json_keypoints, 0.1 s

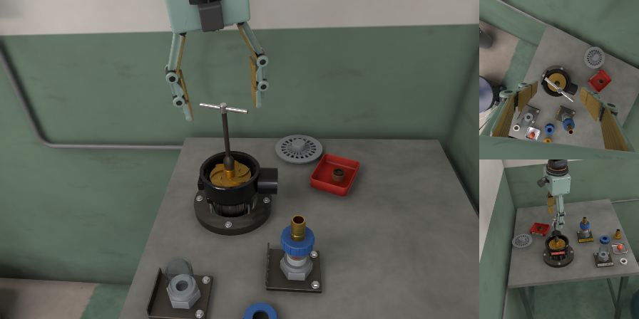R 829 587 1073, 2 13 -99, 96 27 6, 116. Camera 941 -37 1426, -11 78 -61, 99 9 -6
{"arm": {"points": [826.0, 571.5, 1191.6, 763.2, 569.2, 1068.8, 894.0, 605.3, 1076.5]}}

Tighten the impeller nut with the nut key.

{"arm": {"points": [828.1, 583.9, 1192.5, 768.4, 558.9, 1070.8, 889.7, 619.9, 1074.5]}}
